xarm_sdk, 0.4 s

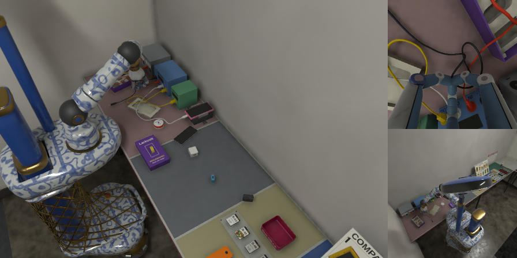R 471 339 42, 12 9 -99, 86 48 15, 0, tips 0 -6 131, 6 3 133, -5 3 132. Base. Camera 26 -1039 1180, 35 59 -73, 86 -51 0
arm.set_servo_cartesian([470.5, 339.0, 42.2, 171.5, -0.9, 119.4])
arm.set_gripper_position(0)
arm.move_thumb(0.0, -6.2, 131.4)
arm.move_index(5.7, 2.7, 132.5)
arm.move_middle(-4.6, 2.5, 132.1)
base.move(0.0, 0.0, 0.0)

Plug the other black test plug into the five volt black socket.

arm.set_servo_cartesian([470.8, 339.9, 39.9, 171.5, -0.9, 119.4])
arm.set_gripper_position(79)
arm.move_thumb(0.0, 2.8, 121.4)
arm.move_index(-10.3, -6.3, 114.0)
arm.move_middle(10.4, -6.0, 114.6)
